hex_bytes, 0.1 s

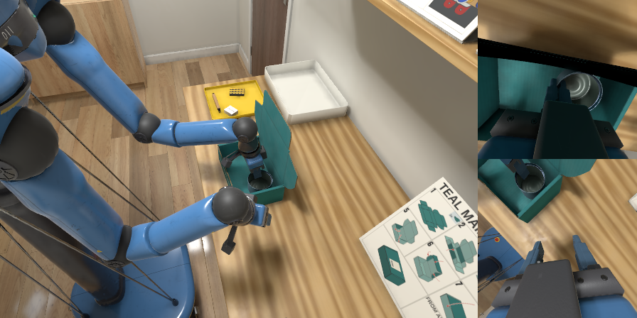R 34 723 424, 27 88 39, 94 -15 -31, 60. L 49 824 661, 18 98 6, 29 0 -96, 6. Base. Camera 867, -1 75 66, 100 2 0

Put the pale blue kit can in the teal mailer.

8008008008008008005CB7FA803812800800800F29800800800
